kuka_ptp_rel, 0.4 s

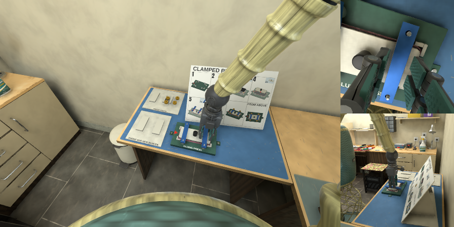R joints 146 10 13 131 -45 -22 63, 547 -172 58, 0 0 -100, -26 -97 0, 33. Torso joints 553. Base. Head 0 46. Camera 132 0 623, 70 0 -72, 0 -100 0

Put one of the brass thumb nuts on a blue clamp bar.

PTP_REL {A1 0.78, A2 -2.82, A3 5.16, A4 -4.90, A5 7.93, A6 -5.45, A7 8.92}
